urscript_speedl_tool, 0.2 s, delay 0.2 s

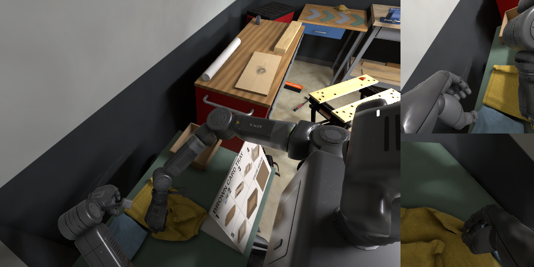R -172 840 226, 0 100 0, -28 0 -96, 0, tips 16 46 121, 22 58 126, 4 55 124, -13 52 122, -27 54 109. L -316 676 247, 0 100 0, 28 0 -96, 35, tips 15 -22 125, 21 -72 125, 4 -72 125, -12 -73 122, -28 -75 109. Base. Camera 1689, -2 76 65, 100 2 0

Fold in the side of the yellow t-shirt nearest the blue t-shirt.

speedl(in_tool([0.008, -0.013, -0.015, 0.00, 0.00, 0.09]), a=5) # right
rq_move(255) # right
set_thumb([0.000, 0.000, 0.000]) # right
set_index([0.000, 0.000, 0.000]) # right
set_middle([0.000, 0.000, 0.000]) # right
set_ring([0.000, 0.000, 0.000]) # right
set_little([0.000, 0.000, 0.000]) # right
speedl(in_tool([0.000, 0.000, 0.000, 0.00, 0.00, 0.00]), a=5) # left
rq_move(162) # left
set_thumb([0.000, 0.000, 0.000]) # left
set_index([0.000, 0.000, 0.000]) # left
set_middle([0.000, 0.000, 0.000]) # left
set_ring([0.000, 0.000, 0.000]) # left
set_little([0.000, 0.000, 0.000]) # left
set_base([0.000, 0.000, 0.00])
